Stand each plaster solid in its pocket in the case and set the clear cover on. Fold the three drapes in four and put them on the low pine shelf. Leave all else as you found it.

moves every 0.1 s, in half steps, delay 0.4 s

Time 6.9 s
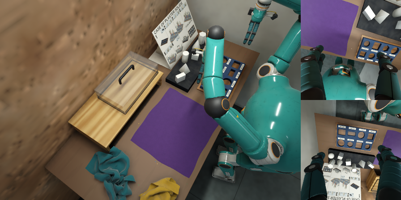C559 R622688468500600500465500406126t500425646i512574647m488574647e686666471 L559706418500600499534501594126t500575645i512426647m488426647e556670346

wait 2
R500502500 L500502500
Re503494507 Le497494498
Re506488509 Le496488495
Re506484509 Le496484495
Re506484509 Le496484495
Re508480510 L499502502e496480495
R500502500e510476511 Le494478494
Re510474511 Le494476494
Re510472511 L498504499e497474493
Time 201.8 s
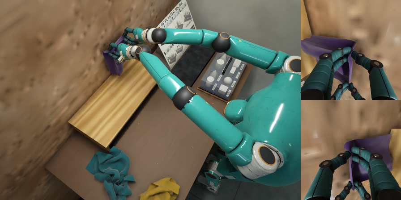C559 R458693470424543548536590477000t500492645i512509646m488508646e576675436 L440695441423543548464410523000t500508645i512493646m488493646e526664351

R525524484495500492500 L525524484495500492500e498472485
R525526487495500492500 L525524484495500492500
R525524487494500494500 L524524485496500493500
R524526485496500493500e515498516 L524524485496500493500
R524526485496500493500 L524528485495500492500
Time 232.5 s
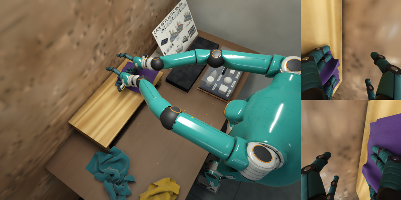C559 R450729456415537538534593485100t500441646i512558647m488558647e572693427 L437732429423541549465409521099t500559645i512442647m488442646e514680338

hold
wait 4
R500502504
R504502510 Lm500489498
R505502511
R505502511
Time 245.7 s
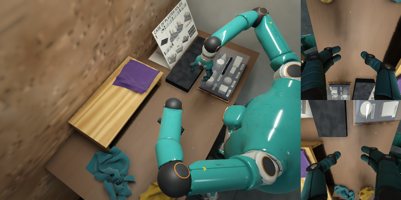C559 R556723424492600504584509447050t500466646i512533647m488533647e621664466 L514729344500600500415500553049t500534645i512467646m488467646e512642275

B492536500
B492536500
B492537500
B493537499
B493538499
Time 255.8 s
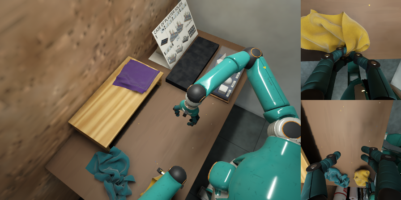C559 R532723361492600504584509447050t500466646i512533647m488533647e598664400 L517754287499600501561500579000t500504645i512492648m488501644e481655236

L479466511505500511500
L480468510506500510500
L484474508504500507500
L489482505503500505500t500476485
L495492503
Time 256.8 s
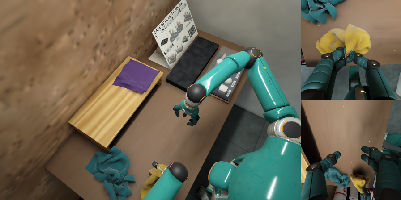C559 R532723361492600504584509447050t500466646i512533647m488533647e598664400 L508739292485598509561502580000t500504645i512492648m488501644e484644230

L494482506502500503500
L489462512505500508500
L484442520508500512500
L480428525510500515500e522460486
L477420527511500517500e525456484
L477420527511500517500e524462485
L476422530511498517500e522466490
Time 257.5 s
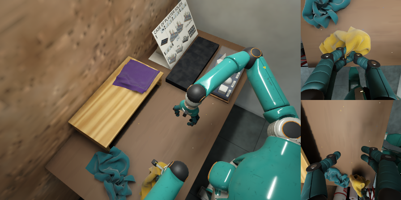C559 R532722361492600504584509447050t500466646i512533647m488533647e598664400 L506734294481597512561502580000t500504645i512492648m488501644e485642228

L477422534511500517500
L479424537511500517500
L481426541511500517500
L480428543511500517500
L480428546511500517500
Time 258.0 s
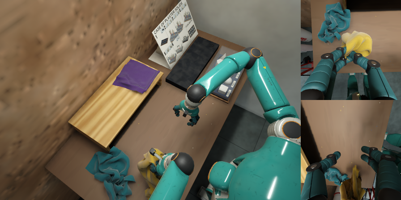C559 R532723361493600504584509447050t500466646i512533647m488533647e598664400 L499712302466591522560503580000t500504645i512492648m488501644e492632225

L480428546511500517500e524476518
L482430547511500517500e525474520
L482428547511500517500e522478519
L480432543510500515500e517484520
L485442536509500513500
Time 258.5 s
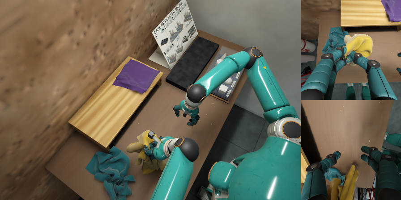C559 R532723361493600504584509447050t500466646i512533647m488533647e598664400 L493691314452582530559505580000t500504645i512492648m488501644e496626227

L490458525506500510500
L494484513503500505500
hold
hold
L499500498
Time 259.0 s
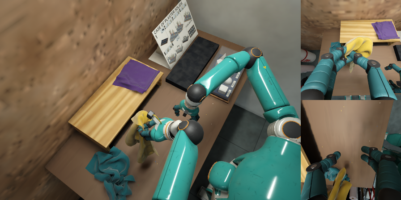C559 R532722361492600505584509447050t500466646i512533647m488533647e598663400 L488673326441572537558506581000t500504645i512492648m488501644e502620232

hold
hold
hold
hold
hold
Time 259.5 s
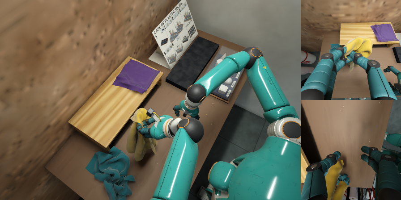C559 R532723361492600504584509447050t500466646i512533647m488533647e598664400 L488672327440571538558506581000t500504645i512492648m488501644e502620233

hold
hold
hold
hold
hold
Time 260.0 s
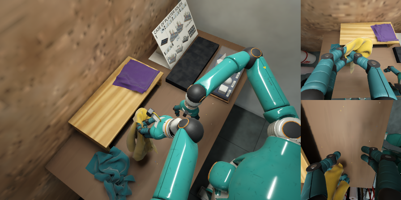C559 R532723361492600504584509447050t500466646i512533647m488533647e598664400 L488672327440571538558506581000t500504645i512492648m488502644e502620233

hold
hold
hold
hold
hold
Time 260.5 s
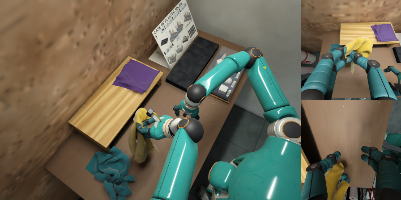C559 R532723361492600504584509447050t500466646i512533647m488533647e598664400 L488672327440571538558506581000t500504645i512492648m488502644e502620233

hold
hold
hold
hold
hold
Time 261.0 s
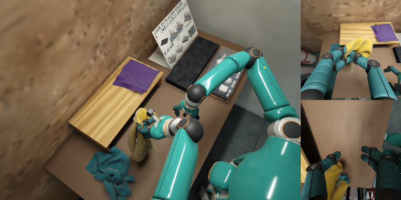C559 R532723361492600504584509447050t500466646i512533647m488533647e598664400 L488672327440571538558506581000t500504645i512492648m488502644e502620233

hold
hold
hold
hold
hold
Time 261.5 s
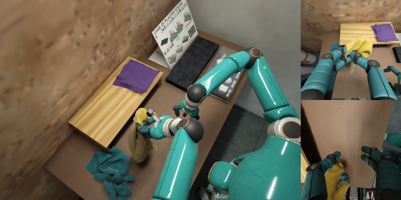C559 R532723361492600504584509447050t500466646i512533647m488533647e598664400 L488672327440571538558506581000t500504645i512492648m488502644e502620233

hold
hold
hold
hold
hold
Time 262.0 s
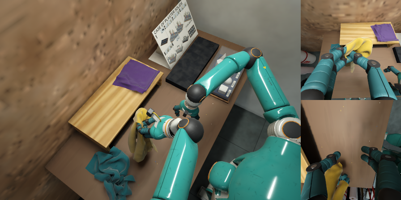C559 R532723361492600504584509447050t500466646i512533647m488533647e598664400 L488672327440571538558506581000t500504645i512492648m488502644e502620233

hold
hold
R492506498493500504500t500494500i500506500m500507500
R483512496488500510500t500493500i500507500
R475520495481498515500
R469524492476498518500
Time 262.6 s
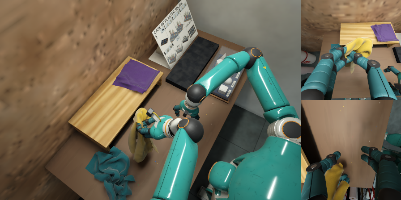C559 R532723361492600504584509447050t500466646i512533647m488533647e598664400 L488672327440571538558506581000t500504645i512492648m488502644e502620233

R463526490472498520500
R463526490474498522500
R464528492474498522500
R464526492474498522500
R464526492472498520500
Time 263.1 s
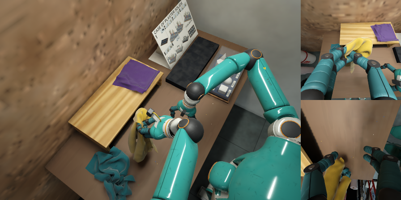C559 R527727359482598491584510446063t500459646i512540647m488539647e601669402 L488672327440571538558506581000t500504645i512492648m488502644e502620233

R463528490472498520500
R464528492474500522500
R464528492474500522500
R464528492474498522500
R463528490474498522500
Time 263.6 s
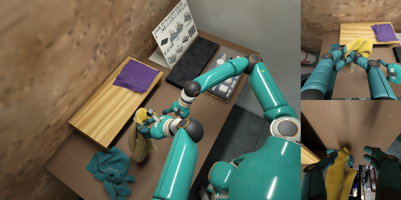C559 R516734356465587466582512445064t500459646i512540647m488540647e605680404 L488672327440571538558506581000t500504645i512492648m488502644e502620233

R465528489475500521500
R465530487476500518500
R463534479484500512500
R461536468
R461536461
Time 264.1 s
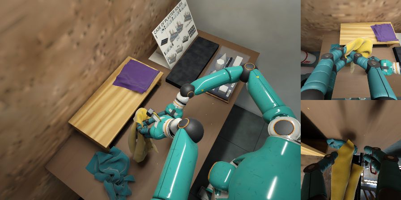C559 R505742353450568446581514443064t500459646i512540647m488540647e606695404 L488672327440571538558506581000t500504645i512492648m488502644e502620233

R464534462
R472528468
R480520477
R490512488
hold
